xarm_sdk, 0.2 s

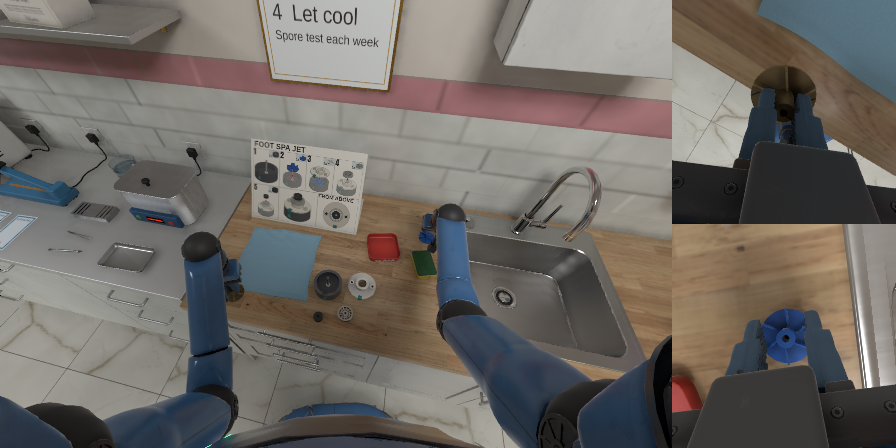R 697 -368 56, 49 -12 -87, -24 -97 0, 34. L 461 284 106, 4 1 -100, 18 -98 0, 17. Base. Camera 106 -3 840, 62 -2 -78, -4 -100 0
right.set_servo_cartesian([696.6, -368.0, 56.3, -179.9, -30.0, -13.7])
right.set_gripper_position(308)
left.set_servo_cartesian([460.9, 284.3, 106.4, -179.9, -2.1, 10.3])
left.set_gripper_position(151)
base.move(0.0, 0.0, 0.0)

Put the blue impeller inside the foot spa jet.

right.set_servo_cartesian([696.8, -368.0, 49.9, -179.9, -30.0, -13.7])
left.set_servo_cartesian([461.2, 284.2, 106.6, -180.0, -2.2, 10.3])
left.set_gripper_position(0)
base.move(0.1, 0.0, 0.0)
